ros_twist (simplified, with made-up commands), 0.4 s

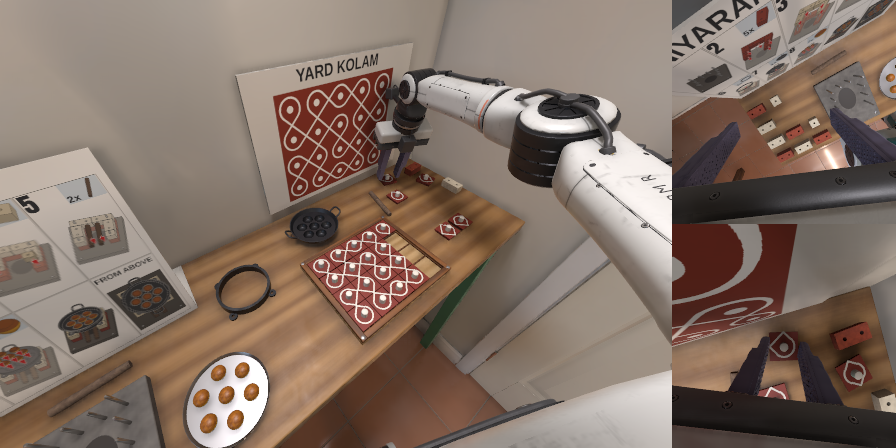R 710 -341 30, 26 -1 -97, -6 -100 0, 40. L 276 431 238, 0 0 -100, 0 -100 0, 128. Base. Head -16 45. Camera 148 -22 450, 68 -19 -71, -27 -96 0

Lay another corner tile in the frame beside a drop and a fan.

right_twist: {linear: {x: 0.000, y: 0.000, z: -0.008}, angular: {x: 0.00, y: 0.00, z: -0.02}}
right_gripper: {position: 0.000}
left_twist: {linear: {x: 0.000, y: 0.000, z: 0.000}, angular: {x: 0.00, y: 0.00, z: 0.00}}
left_gripper: {position: 0.128}
cmd_vel: {linear: {x: 0.000, y: 0.000}, angular: {z: 0.000}}
head: {pan: 0.00, tilt: 0.00}
